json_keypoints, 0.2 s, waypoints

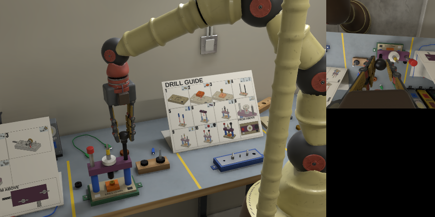R 393 438 224, 0 0 -100, -3 100 0, 31. Base. Camera -503 656 765, 83 -33 -44, -39 -92 -3
{"arm": {"points": [393.0, 437.8, 343.9, 393.4, 412.4, 223.9, 392.1, 463.4, 224.0]}, "base": [0.0, 0.0, 0.000]}

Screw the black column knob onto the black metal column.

{"arm": {"points": [392.8, 438.2, 342.2, 382.8, 419.2, 222.3, 402.3, 457.2, 222.2]}, "base": [0.0, 0.1, 0.000]}
